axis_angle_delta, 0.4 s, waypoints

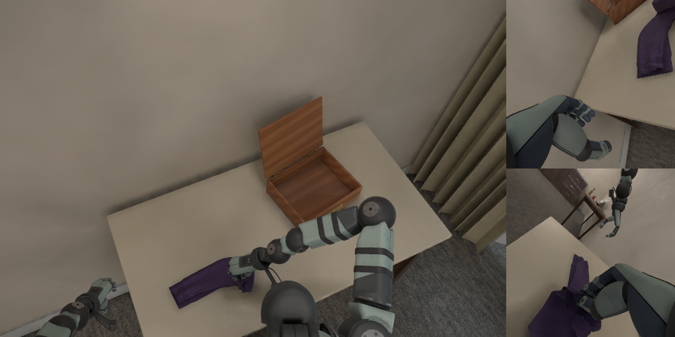R 386 1 99, 3 12 -99, 23 97 13, 0, tips 14 28 104, 18 41 105, 4 39 106, -10 38 102. L 413 379 122, 1 1 -100, -92 39 -1, 45, tips 13 -10 104, 17 -68 105, 4 -68 105, -11 -68 102. Base. Camera -43 107 1375, 52 -17 -83, -27 -96 3

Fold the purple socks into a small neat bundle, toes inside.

right position: 2.4 7.8 -2.9; rotation: -0.40 0.02 0.92 19.0; thumb: 0.4 3.6 -2.1; index: -0.4 -2.3 -1.3; middle: 0.1 -1.2 -0.8; ring: 0.0 0.0 0.0
left position: 0.0 0.0 0.0; thumb: 0.0 0.0 0.0; index: 0.0 0.0 0.0; middle: 0.0 0.0 -0.1; ring: 0.0 0.0 0.0
base: 0.0 0.0 0.0
